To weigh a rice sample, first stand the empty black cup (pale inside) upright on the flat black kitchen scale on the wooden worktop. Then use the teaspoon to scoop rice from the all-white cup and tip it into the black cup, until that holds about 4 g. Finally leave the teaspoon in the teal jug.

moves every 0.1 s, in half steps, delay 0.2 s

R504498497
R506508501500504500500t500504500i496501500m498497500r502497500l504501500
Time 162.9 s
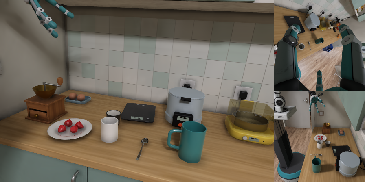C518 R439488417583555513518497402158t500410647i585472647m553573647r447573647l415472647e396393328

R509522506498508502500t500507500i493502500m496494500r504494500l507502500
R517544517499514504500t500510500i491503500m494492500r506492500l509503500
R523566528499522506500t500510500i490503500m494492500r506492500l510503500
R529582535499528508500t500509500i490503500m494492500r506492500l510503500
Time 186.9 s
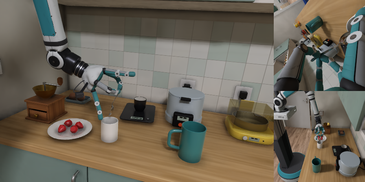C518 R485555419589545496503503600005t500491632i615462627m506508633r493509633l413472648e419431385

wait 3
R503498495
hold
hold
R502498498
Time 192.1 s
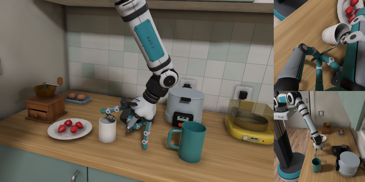C518 R496589412456589512532503595005t500491632i615462627m506508633r493509633l413472648e467458364

hold
R498498498
hold
R498496498
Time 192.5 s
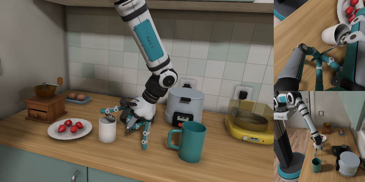C518 R495589412456589512532503595005t500491632i615462627m506508633r493509633l413472648e467458364

R496486503498506500500
R496474509498512498500
R495460519499520496500
R495454527499530496500
R494458532497534496500
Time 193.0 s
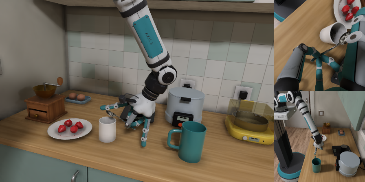C518 R495585414458590515541504591005t500491632i615462627m506508633r493509633l413472648e465453364

R492466534495536497500
R492472534495538497500
R492476534497540496500
R492480534498538498500
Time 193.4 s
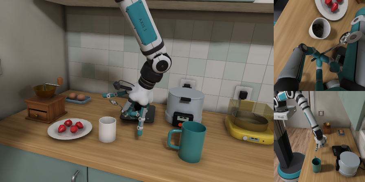C518 R494577422466591522564505577005t500491632i615462627m506508633r493509633l413472648e461445365

R494482534496538499500
R494486536495538497500
R492486536495538497500
R492486534496538499500
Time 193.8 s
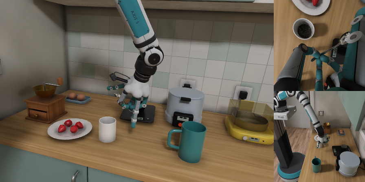C518 R493574430475593528583506555005t500491632i615462627m506508633r493509633l413472648e457441367

R492488534496538499500
R492492534496538499500
R492492536496538499500
R494492536496538499500
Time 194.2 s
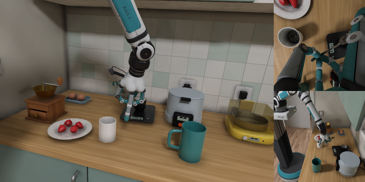C518 R492572438484594530596507528005t500491632i615462627m506508633r493509633l413472648e453438370

R494494536496538501500
R492496534496538501500
R492498534496538501500
R492498536496538501500
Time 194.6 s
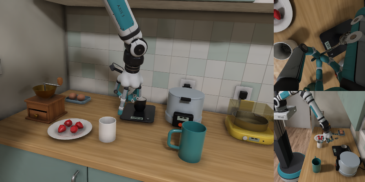C518 R491571446493595530600507500005t500491632i615462627m506508633r493509633l413472648e449438373

R494498536496538501500
R494500536496538503500
R494504536496540503500
R494506536496540503500
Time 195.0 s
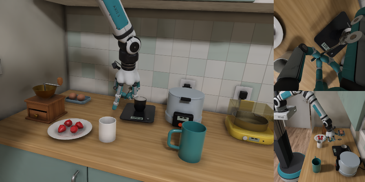C518 R490572454500596528596508472005t500491632i615462627m506508633r493509633l413472648e445441378

R494506536496538503500
R492508534496538503500
R494510536497538505500
R494518536497538505500
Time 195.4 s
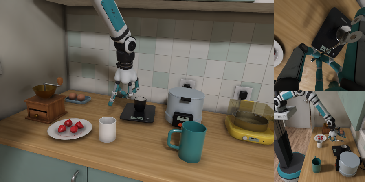C518 R489574462506597524583509445005t500491632i615462627m506508633r493509633l413472648e443446383

R494526534497538505500
R494532532501536506500
R495532527504530511500
R495524517511524518500
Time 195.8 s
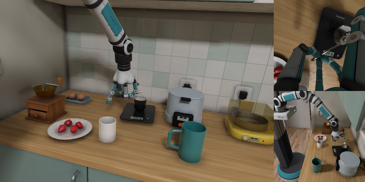C518 R488579470508598520564510424005t500491632i615462627m506508633r493509633l413472648e441456388

R496512511516518523500
R497500507521514527500
R497494505525512528500
R499490504525510528500
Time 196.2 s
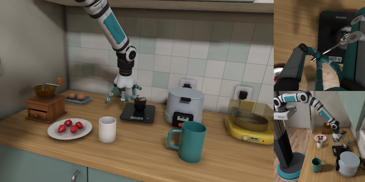C518 R487583474495595529549528417005t500491632i615462627m506508633r493509633l413472648e445462387

R499490504525510528500
R499492504527512528500
R498490502527512526500
R498490502527512526500
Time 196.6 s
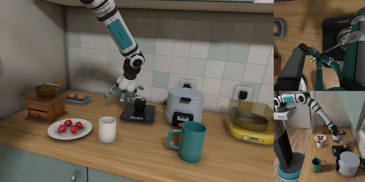C518 R486581476480585548534552422005t500491632i615462627m506508633r493509633l413472648e450463383

R500494502527510526500
R500496500529510525500
R502494500531512525500
R502494498531512523500
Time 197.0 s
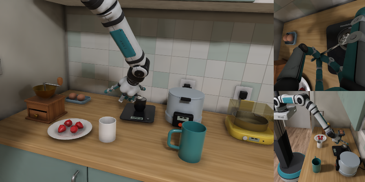C518 R486580477470569566516572432005t500491632i615462627m506508633r493509633l413472648e455466380

R502494498531512523500
R502494498531512523500
R504494497530512521500
R501494496530512521500
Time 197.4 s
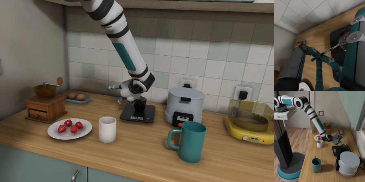C518 R486578478466547582497586449005t500491632i615462627m506508633r493509633l413472648e459473377

R499496496532510521500
R501496496528510517500
R501498496523508512500
R500496498516504507500
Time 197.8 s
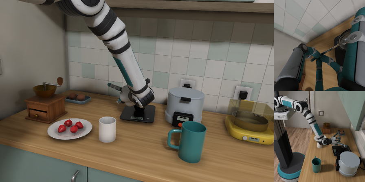C518 R487577477468523592480593470005t500491632i615462627m506508633r493509633l413472648e461482376

R498498498507502505500
R498496498
hold
hold
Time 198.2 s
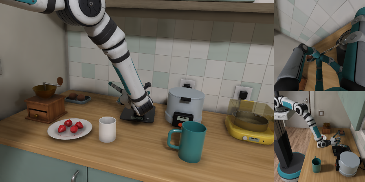C518 R488576477470515594476594477005t500491632i615462627m506508633r493509633l413472648e461486375

hold
hold
hold
R498486498
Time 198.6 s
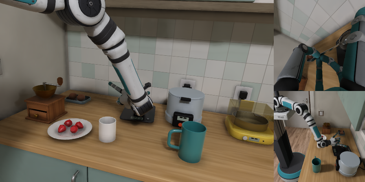C518 R487576477470515594476594477005t500491632i615462627m506508633r493509633l413472648e461486375

R498472498
R499456494497496496500
R498448490494490491500
R498452480490476481500
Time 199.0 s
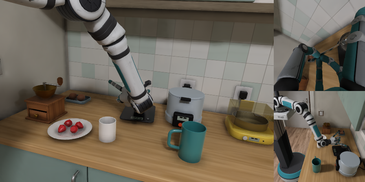C518 R487572477469516594477594476005t500491632i615462627m506508633r493509633l413472648e462480375

R499466470487464472500
R501476463481456463500
R499480462476452458500
R497482462474450456500
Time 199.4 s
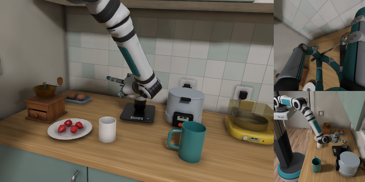C518 R487564471453533582503593464005t500491632i615462627m506508633r493509633l413472648e463470373

R497484462474452456500
R495484464474452456500
R495484464471452454500
R495484464471454454500
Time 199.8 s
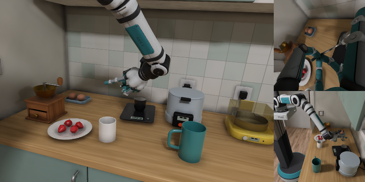C518 R486562463444563554545578456005t500491632i615462627m506508633r493509633l413472648e461461373

R494484467471454454500
R492486467469454455500
R492486467469454455500
R492488467469452455500
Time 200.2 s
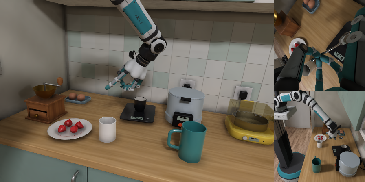C518 R486560454460590516584543467005t500491632i615462627m506508633r493509633l413472648e454452377

R490488467468452457500
R490488467468452457500
R490490465468452459500
R490490467468452459500
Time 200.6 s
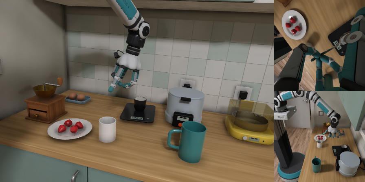C518 R486558447486598489599513490005t500491632i615462627m506508633r493509633l413472648e444445381

R492490467467450461500
R492492465467448461500
R492492465467448463500
R490492465467448465500
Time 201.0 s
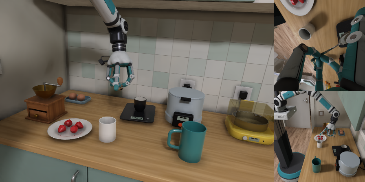C518 R485556439522592467595487527005t500491632i615462627m506508633r493509633l413472648e433440385

R492492465468446467500
R493494463468446469500
R493494463468446471500
R493492463467444476500
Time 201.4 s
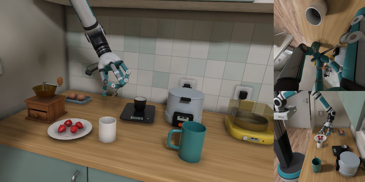C518 R485554432557574463572477565005t500491632i615462627m506508633r493509633l413472648e424436386

R495492460467442477500
R496492458468442479500
R496494458470442481500
R497500464475450486500
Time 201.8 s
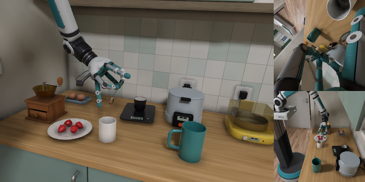C518 R484552424581555478534488593005t500491632i615462627m506508633r493509633l413472648e418432386

R497508470480460489500
R500512480487476494500
R502514489493488497500
R501508496
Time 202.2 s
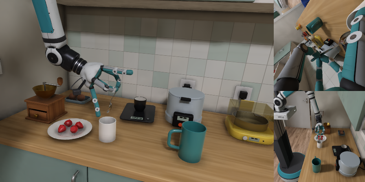C518 R483553419589546496504501600005t500491632i615462627m506508633r493509633l413472648e417430385

hold
hold
hold
hold
R502500498
